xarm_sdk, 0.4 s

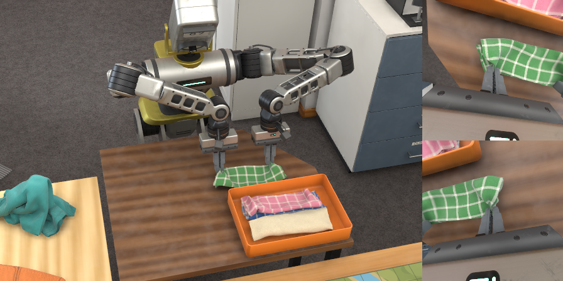R 364 14 840, 20 0 -98, -4 -100 0, 4. L 373 179 839, 20 -1 -98, -5 -100 0, 3. Base. Camera 1632 -407 2164, -71 22 -67, 28 96 2
right.set_servo_cartesian([364.4, 14.1, 840.1, -179.8, -11.4, -2.1])
right.set_gripper_position(31)
left.set_servo_cartesian([372.6, 178.7, 839.2, 179.8, -11.3, -2.7])
left.set_gripper_position(20)
base.move(0.0, 0.0, 0.0)

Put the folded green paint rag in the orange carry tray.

right.set_servo_cartesian([369.1, 13.7, 863.6, -179.8, -11.3, -1.7])
right.set_gripper_position(12)
left.set_servo_cartesian([375.9, 181.3, 863.0, 179.8, -11.4, -2.3])
left.set_gripper_position(8)
base.move(-0.1, 0.0, 0.0)
